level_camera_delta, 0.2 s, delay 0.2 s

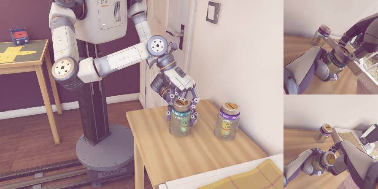R 149 418 668, 0 100 1, 85 0 -53, 53, tips 15 14 124, 24 81 125, 6 83 125, -10 43 56, -22 42 50. L 148 494 665, -19 31 -93, -98 0 20, 74, tips 14 -4 125, 21 -95 127, 4 -92 125, -13 -91 122, -27 -91 109. Camera 557, 0 50 87, 100 0 0

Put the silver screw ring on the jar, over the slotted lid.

R501502499500594500485t505545484i497477495m499475493r500500500l500500500 L501501500500500500485t503454491i500518502m500518497r500507501l500498500
